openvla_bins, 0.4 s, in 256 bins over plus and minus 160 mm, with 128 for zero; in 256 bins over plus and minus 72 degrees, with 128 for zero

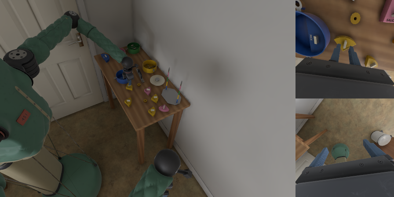R 61 345 756, -2 63 78, 6 78 -63, 110. L -154 -133 1470, -2 63 78, 46 70 -55, 26. Base. Camera 1129, 2 -63 -78

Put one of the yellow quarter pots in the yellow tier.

128 128 128 128 128 128 255 129 132 133 128 128 128 61 128 128 128
